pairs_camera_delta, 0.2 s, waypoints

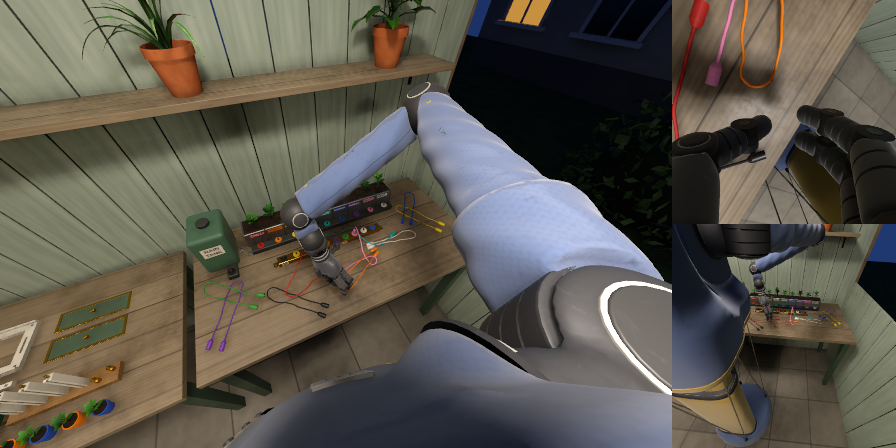R 9 227 835, 32 70 64, 76 21 -61, 25, tips 0 -25 177, 15 23 178, -15 23 178. Base. Camera 1735, 0 -66 -75

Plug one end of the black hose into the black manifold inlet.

position x=-14 y=+12 z=-8 rotation rx=-11.0 ry=-8.0 rz=-17.6 grip=+1 thumb thumb_x=+0 thumb_y=+0 thumb_z=+0 index index_x=+0 index_y=+0 index_z=+0 middle middle_x=+0 middle_y=+0 middle_z=+0 | base forward=+0 left=+0 turn_left=+0.0
